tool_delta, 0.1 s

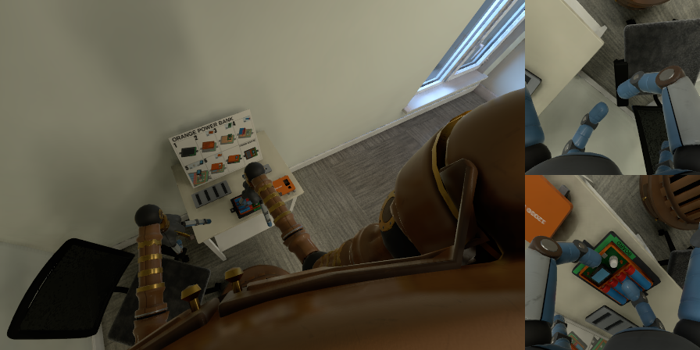R -29 1030 429, 0 100 0, -89 0 -45, 50, tips 0 -35 166, 143 0 160, 0 35 167, -144 0 159. L -368 978 232, 0 100 0, 45 0 -89, 26, tips 0 23 163, 146 0 157, 0 -23 163, -146 0 158. Base. Camera 1086, 0 87 49, 100 0 0

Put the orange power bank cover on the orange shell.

R495469483500500500529t500484512i504500497m500518512r498500498 L500500500500500500499t500500500i501500500m500500500r500500500 B500500500
